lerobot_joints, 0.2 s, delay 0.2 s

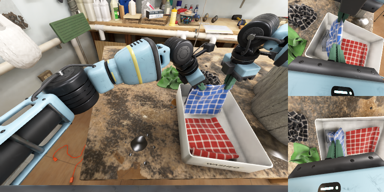R joints 135 52 -106 96 -85 95 -53, 525 -349 179, 1 -16 -99, -100 -7 0, 2. L joints 110 -7 -78 65 91 -59 -16, 518 -238 182, 5 -67 -74, -100 -8 0, 3. Torso joints 425. Base. Head 0 47. Camera 184 0 484, 68 0 -73, 0 -100 0
{"right_j1.pos": 135.1, "right_j2.pos": 52.4, "right_j3.pos": -105.6, "right_j4.pos": 95.7, "right_j5.pos": -85.0, "right_j6.pos": 95.0, "right_j7.pos": -52.9, "right_grip.pos": 2, "left_j1.pos": 110.2, "left_j2.pos": -7.5, "left_j3.pos": -77.8, "left_j4.pos": 65.5, "left_j5.pos": 91.3, "left_j6.pos": -59.0, "left_j7.pos": -16.1, "left_grip.pos": 2, "t1.pos": 425.3, "forward.pos": 0.0, "left.pos": 0.0, "turn_left.pos": 0.0, "pan.pos": 0.0, "tilt.pos": 47.0}

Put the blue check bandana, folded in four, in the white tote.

{"right_j1.pos": 134.5, "right_j2.pos": 55.7, "right_j3.pos": -107.0, "right_j4.pos": 100.4, "right_j5.pos": -84.3, "right_j6.pos": 91.7, "right_j7.pos": -49.1, "right_grip.pos": 0, "left_j1.pos": 109.0, "left_j2.pos": -7.5, "left_j3.pos": -79.1, "left_j4.pos": 67.3, "left_j5.pos": 91.0, "left_j6.pos": -60.1, "left_j7.pos": -16.5, "left_grip.pos": 0, "t1.pos": 425.8, "forward.pos": 0.0, "left.pos": 0.0, "turn_left.pos": 0.0, "pan.pos": 0.0, "tilt.pos": 47.2}
